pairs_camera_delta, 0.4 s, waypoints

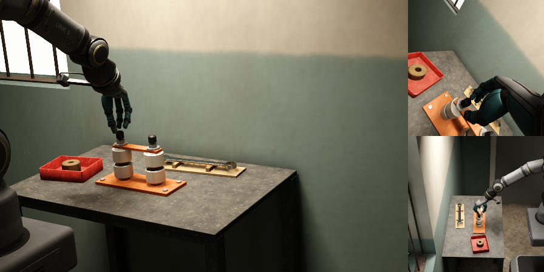R -192 -23 1463, 7 96 29, 36 -29 88, 23, tips 12 20 104, 19 54 105, 5 58 105. Base. Camera 1319, -6 -96 -28

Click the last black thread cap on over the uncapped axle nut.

position x=+1 y=+15 z=+16 rotation rx=-0.1 ry=+0.0 rz=+0.0 grip=+2 thumb thumb_x=+0 thumb_y=+0 thumb_z=+0 index index_x=+1 index_y=+4 index_z=+0 middle middle_x=+0 middle_y=+0 middle_z=+0
